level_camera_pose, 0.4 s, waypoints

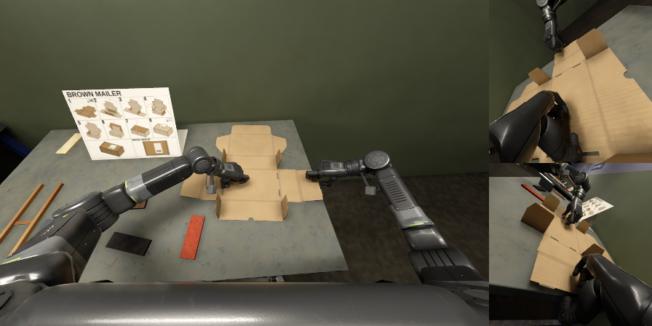R 298 603 345, -21 98 5, -94 -21 28, 26, tips 16 18 107, 16 76 107, 6 43 74, -10 40 66, -22 39 60. L -41 607 331, 0 100 0, -96 0 -29, 25, tips 16 -19 107, 16 -75 108, 6 -44 74, -10 -40 66, -22 -39 60. Base. Head 0 52. Camera 616, 0 80 59, 100 0 0
R574651336479598505406479528026t500500500i500500500m500500500r500500500l500500500 L490652333500600500404500471025t500500500i500500500m500500500r500500500l500500500 B500500500 E500500

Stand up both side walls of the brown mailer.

R573652336480598505406479528027t500500501i499500500 L489658333500600500404500471026i499500500l501500500 E499500
